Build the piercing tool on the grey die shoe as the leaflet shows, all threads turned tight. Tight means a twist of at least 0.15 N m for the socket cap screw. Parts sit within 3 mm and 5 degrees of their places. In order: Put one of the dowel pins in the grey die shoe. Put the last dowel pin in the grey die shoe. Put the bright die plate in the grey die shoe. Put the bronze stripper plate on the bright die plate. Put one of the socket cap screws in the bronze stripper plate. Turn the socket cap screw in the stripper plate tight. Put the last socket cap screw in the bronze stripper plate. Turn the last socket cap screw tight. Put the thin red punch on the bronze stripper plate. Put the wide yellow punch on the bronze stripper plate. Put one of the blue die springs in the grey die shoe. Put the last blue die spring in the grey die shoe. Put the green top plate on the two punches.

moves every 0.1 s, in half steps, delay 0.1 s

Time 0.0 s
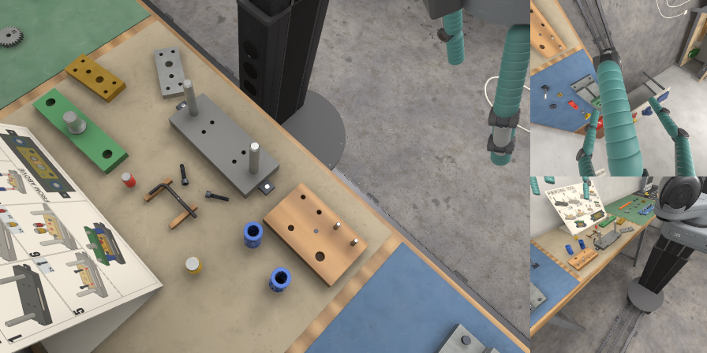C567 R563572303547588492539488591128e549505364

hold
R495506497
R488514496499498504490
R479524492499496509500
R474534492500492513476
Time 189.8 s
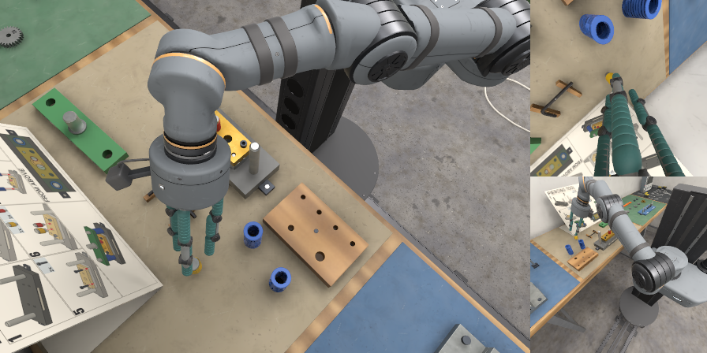C567 R477650280492588453579477443042e537593336

hold
hold
R502516493500502500500
R500530487500504500500
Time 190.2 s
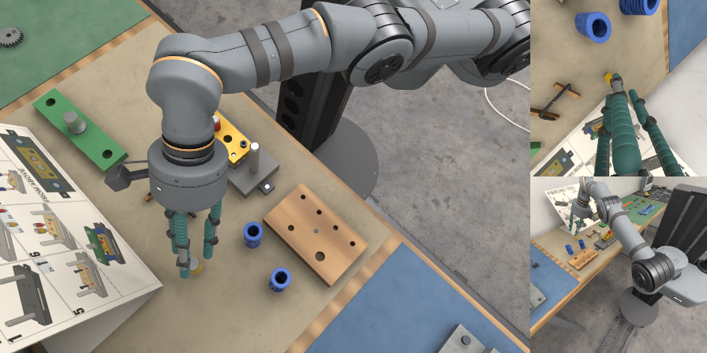C567 R477650279492588452578476443042e537594336

R499532485500504500500
R498524488500504500500
R499516490
R500510494
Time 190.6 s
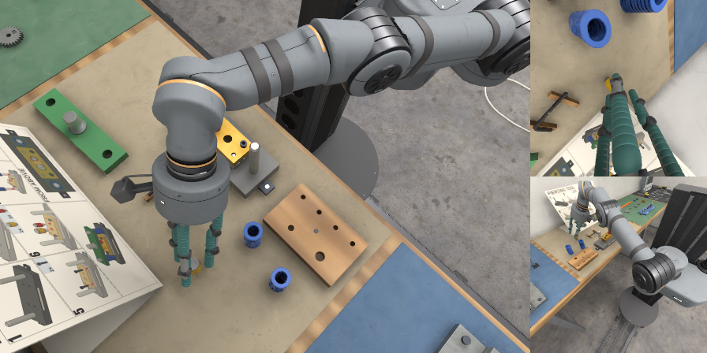C567 R477656276491588453576476440042e537598334

hold
R500502500
hold
R500500500500500500460
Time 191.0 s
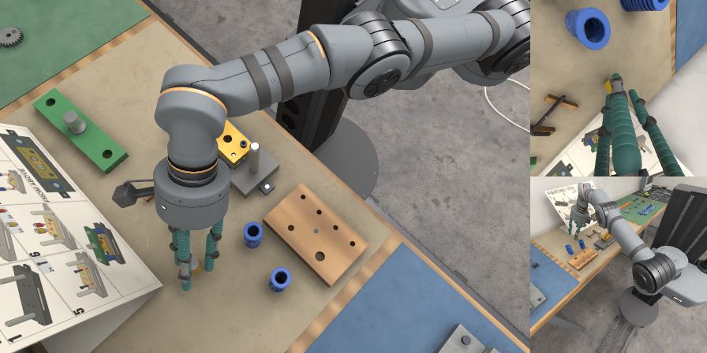C567 R477657276491588453576476440042e537598334

R500500500500500500460
R500500500500500500460
hold
hold
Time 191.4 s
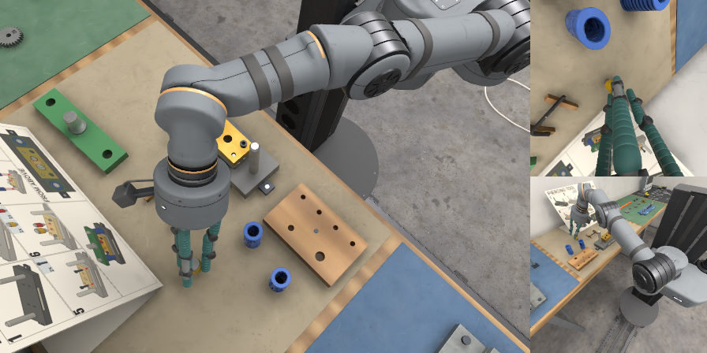C567 R477657276491588453576476440030e537598334

hold
hold
hold
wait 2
R501486502501500502500
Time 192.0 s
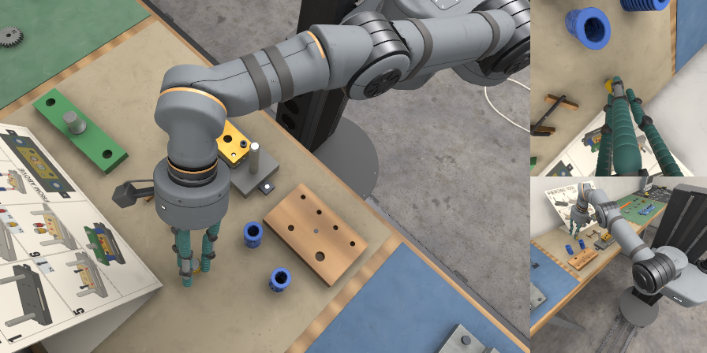C567 R477657276491588453576476440029e537598334

R503470508501498504500
R506462525506496506500e514482510
R506464544510496511500e525480519
R511468559515496518500
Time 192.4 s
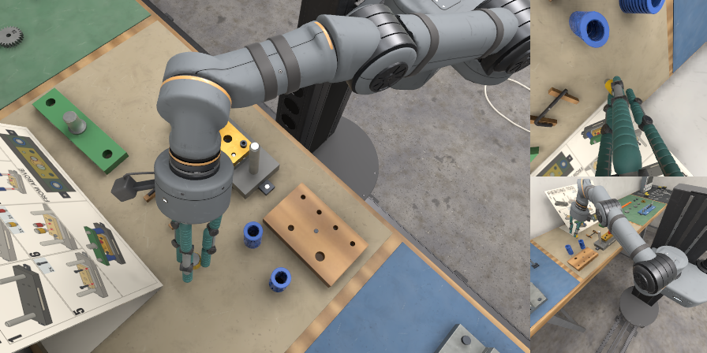C567 R478651280488588455578481441029e541594337

R515470571521494525500
R516468581524492528500
R516474585523490526500
R519478590517484513500
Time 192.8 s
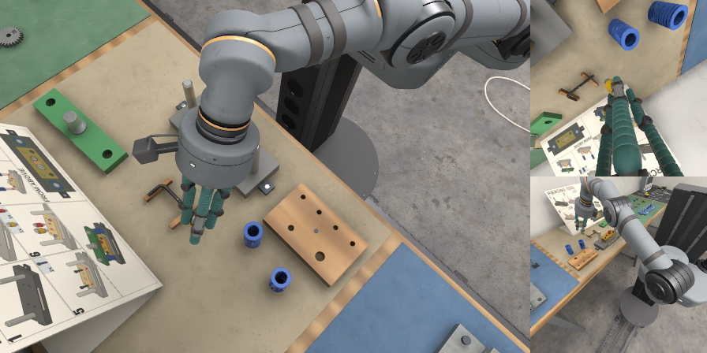C567 R480645295473590467583504444029e554588346

R521480590511480501500
R518484580503480489500
R518490568495482478500
R518492559491482473500
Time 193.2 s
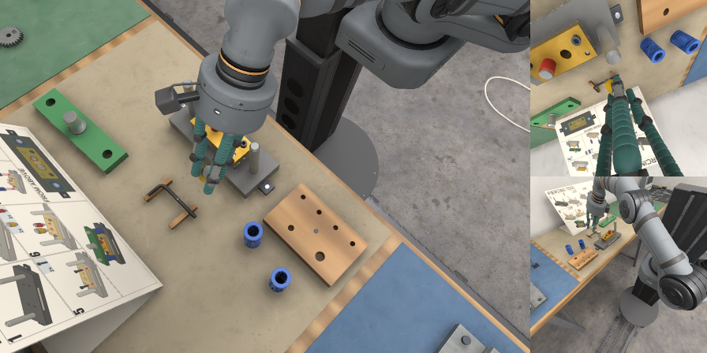C567 R485641314478592468590506456029e554582358

R518494553489484474500
R516494549487486475500
R516496549485486475500
R513500546486488477500
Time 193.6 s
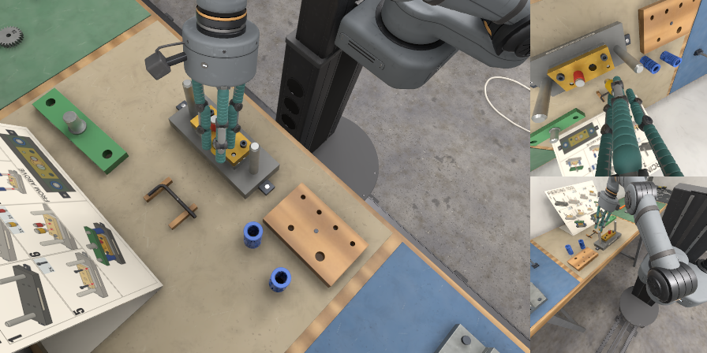C567 R488639325499591459593486467029e545580363

R511506539490490482500
R508512523494494489500
R505516509
R503512501
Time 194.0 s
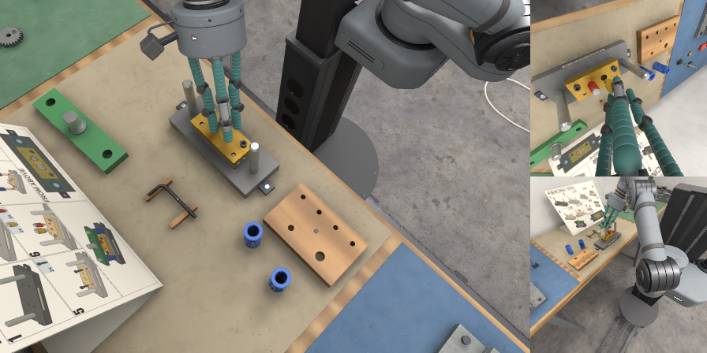C567 R490641332512588453593474474029e540582365

hold
hold
hold
R498502501
R499504503
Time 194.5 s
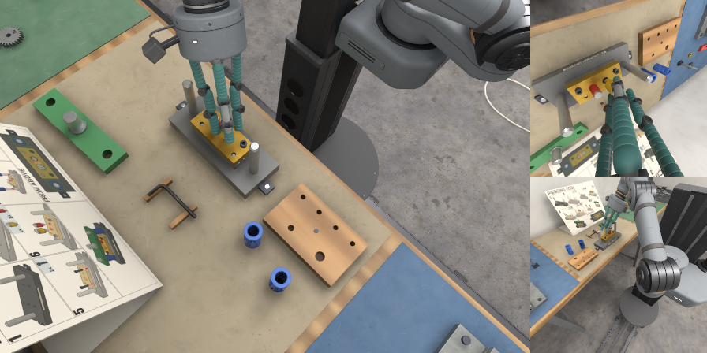C567 R490643332511588454593474474029e540582365

R499506503
R499508503
R500510500
R500508500
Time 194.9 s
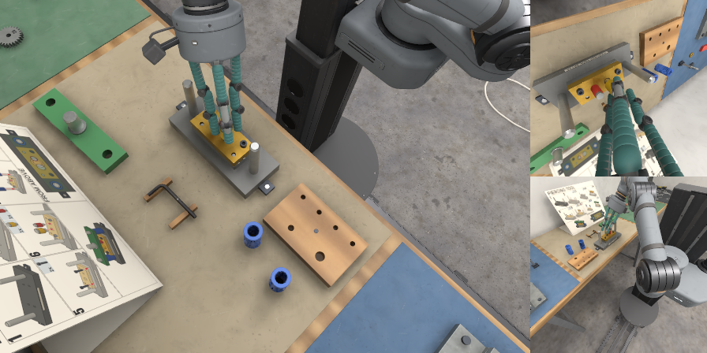C567 R490644333511588453593474474029e540583366

R500506500e498510501
hold
hold
hold
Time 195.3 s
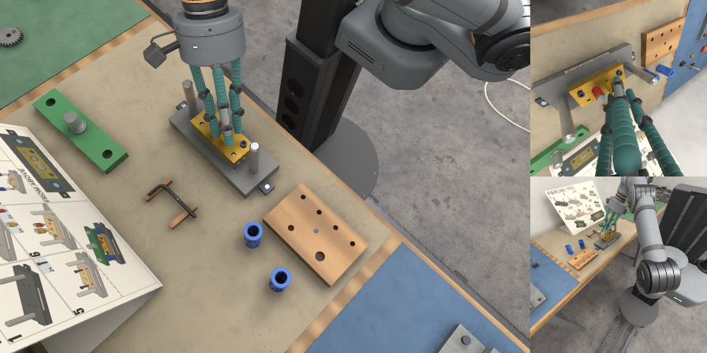C567 R490645333511588454593474474029e540584366

R500506500
R500512500
R500512500e502494499
R500508500500500500510e499490498
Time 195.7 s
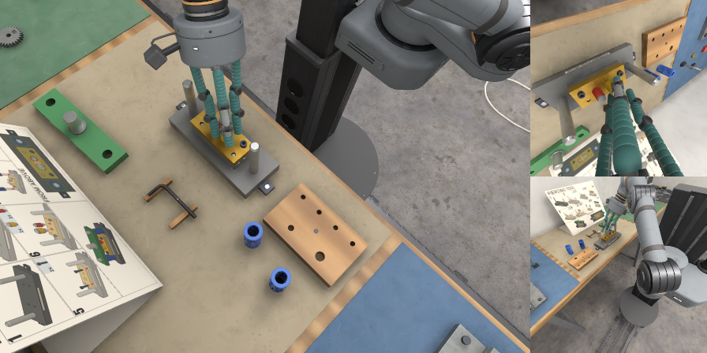C567 R490647333511588454593474474029e540584366

R500504500500500500505e497494499
hold
R500500500
hold
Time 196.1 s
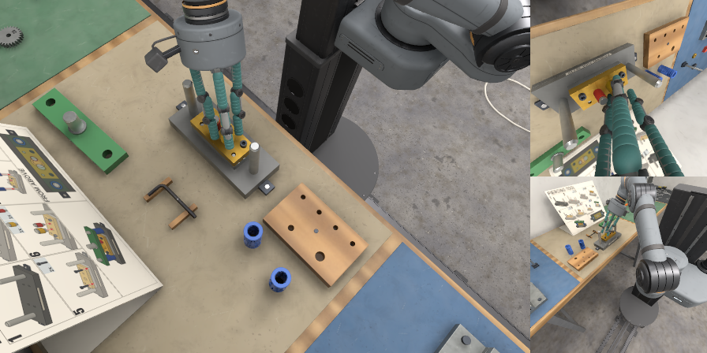C567 R490648333511588454593474474035e540583366

hold
R500482500501500502500e503480497
R500464500502498506500e508462493
R499450498509496514500e529446486
R501446496516494524500e551438481
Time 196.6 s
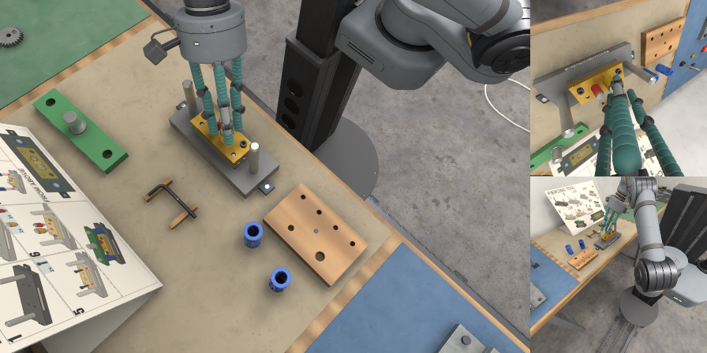C567 R490641333507590456595480474035e543576364

R502444493519492532500e563430479
R503448491520490534500e569434479
R506452481521488533500e572442476
R511458471521486533503e574448475
